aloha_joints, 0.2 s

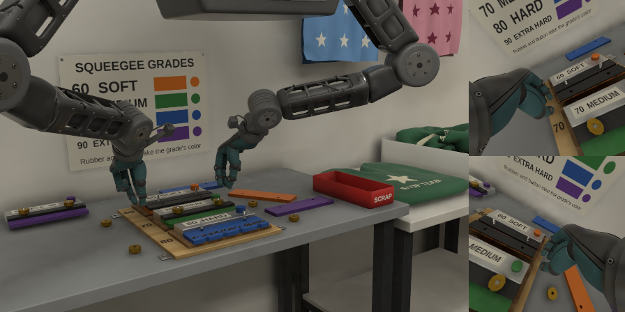R joints -26 36 -48 124 -32 -57 77, 231 -95 914, 1 17 -98, 100 -7 0, 13, tips 15 33 124, 24 61 126, 7 61 125, -10 40 66. L joints -23 47 -47 125 -22 -50 75, 246 135 913, -1 -17 -99, -100 6 0, 13, tips 15 -33 124, 24 -61 125, 6 -61 126, -10 -40 66. Torso joints 576. Base. Camera -773 578 1236, 80 -56 -21, -58 -82 -3
[-0.398, 0.822, -0.814, 2.183, -0.389, -0.870, 1.303, 0.14, 0.015, -0.033, 0.124, 0.024, -0.061, 0.125, 0.006, -0.061, 0.126, -0.010, -0.040, 0.066, -0.456, 0.637, -0.840, 2.161, -0.552, -0.998, 1.346, 0.14, 0.015, 0.033, 0.124, 0.024, 0.061, 0.126, 0.007, 0.061, 0.125, -0.010, 0.040, 0.066, 0.576, 0.000, 0.000, 0.000]

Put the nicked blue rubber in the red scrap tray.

[-0.501, 0.850, -0.813, 2.229, -0.497, -0.869, 1.362, 0.14, 0.015, -0.033, 0.124, 0.024, -0.061, 0.126, 0.006, -0.060, 0.125, -0.010, -0.040, 0.065, -0.544, 0.646, -0.861, 2.194, -0.658, -1.002, 1.392, 0.14, 0.015, 0.033, 0.125, 0.024, 0.061, 0.126, 0.007, 0.061, 0.125, -0.010, 0.040, 0.067, 0.576, 0.000, 0.000, 0.000]
